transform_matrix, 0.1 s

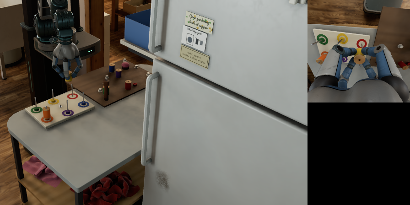R 489 -265 139, 0 1 -100, 63 78 1, 26, tips 0 -21 157, 23 0 157, 0 24 157, -22 0 157. Camera 1808 -1103 988, -57 62 -54, 70 71 7
matrix: -0.777 0.630 0.004 0.489 0.630 0.777 0.007 -0.265 0.001 0.008 -1.000 0.139; gripper: 0.026; thumb: 0.000 -0.021 0.157; index: 0.023 0.000 0.157; middle: 0.000 0.024 0.157; ring: -0.022 0.000 0.157

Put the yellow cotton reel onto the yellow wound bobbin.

matrix: -0.776 0.631 0.004 0.481 0.631 0.776 0.002 -0.315 -0.002 0.004 -1.000 0.146; gripper: 0.011; thumb: 0.000 -0.013 0.154; index: 0.013 0.000 0.153; middle: 0.000 0.012 0.152; ring: -0.010 0.000 0.151
